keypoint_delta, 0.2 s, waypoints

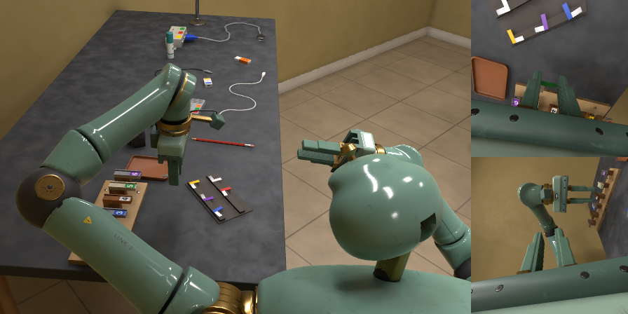R 159 500 750, -98 -18 -5, -19 94 28, 18. L -104 586 770, -2 100 7, -5 7 -100, 24. Camera 685, 2 57 82, 100 -4 0

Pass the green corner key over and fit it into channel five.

R500500500 L500514508469496498469501483
